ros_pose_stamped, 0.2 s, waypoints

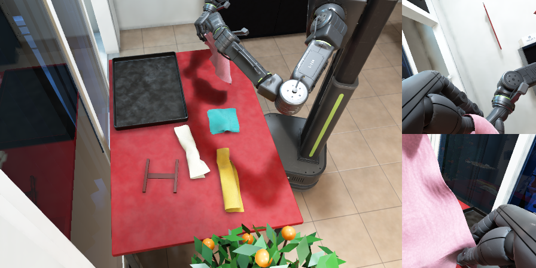R 544 63 220, -24 47 -85, 66 72 21, 0, tips 11 34 106, 20 43 106, 5 44 107, -8 36 47, -18 35 42. L 474 160 375, 10 -70 -70, -60 52 -61, 0, tips 11 -35 105, 21 -41 105, 3 -40 106, -8 -36 47, -18 -35 43. Base. Camera 293 1263 1161, 13 -58 -81, -97 -23 1
right_pose: {position: {x: 0.5441, y: 0.0629, z: 0.2203}, orientation: {x: -0.326, y: -0.905, z: -0.186, w: 0.200}}
right_gripper: {position: 0.0000}
right_thumb: {thumb_x: 0.0114, thumb_y: 0.0344, thumb_z: 0.1058}
right_index: {index_x: 0.0201, index_y: 0.0429, index_z: 0.1056}
right_middle: {middle_x: 0.0052, middle_y: 0.0442, middle_z: 0.1067}
right_ring: {ring_x: -0.0085, ring_y: 0.0362, ring_z: 0.0471}
right_little: {little_x: -0.0183, little_y: 0.0351, little_z: 0.0423}
left_pose: {position: {x: 0.4743, y: 0.1597, z: 0.3752}, orientation: {x: 0.311, y: -0.869, z: 0.377, w: 0.077}}
left_gripper: {position: 0.0000}
left_thumb: {thumb_x: 0.0112, thumb_y: -0.0347, thumb_z: 0.1050}
left_index: {index_x: 0.0206, index_y: -0.0410, index_z: 0.1052}
left_middle: {middle_x: 0.0029, middle_y: -0.0395, middle_z: 0.1058}
left_ring: {ring_x: -0.0081, ring_y: -0.0360, ring_z: 0.0469}
left_little: {little_x: -0.0183, little_y: -0.0352, little_z: 0.0425}
base: {forward: 0.0000, left: 0.0000, turn_left: 0.000}

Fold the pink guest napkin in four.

right_pose: {position: {x: 0.5562, y: 0.0489, z: 0.2328}, orientation: {x: -0.355, y: -0.900, z: -0.197, w: 0.156}}
right_gripper: {position: 0.0002}
right_thumb: {thumb_x: 0.0140, thumb_y: 0.0508, thumb_z: 0.1002}
right_index: {index_x: 0.0183, index_y: 0.0368, index_z: 0.1035}
right_middle: {middle_x: 0.0050, middle_y: 0.0365, middle_z: 0.1028}
right_ring: {ring_x: -0.0086, ring_y: 0.0364, ring_z: 0.0471}
right_little: {little_x: -0.0180, little_y: 0.0351, little_z: 0.0422}
left_pose: {position: {x: 0.4808, y: 0.1687, z: 0.3653}, orientation: {x: 0.372, y: -0.841, z: 0.388, w: 0.068}}
left_thumb: {thumb_x: 0.0133, thumb_y: -0.0482, thumb_z: 0.1001}
left_index: {index_x: 0.0185, index_y: -0.0363, index_z: 0.1035}
left_middle: {middle_x: 0.0040, middle_y: -0.0330, middle_z: 0.1026}
left_ring: {ring_x: -0.0082, ring_y: -0.0358, ring_z: 0.0471}
left_little: {little_x: -0.0179, little_y: -0.0344, little_z: 0.0433}
base: {forward: -0.0001, left: 0.0002, turn_left: 0.000}
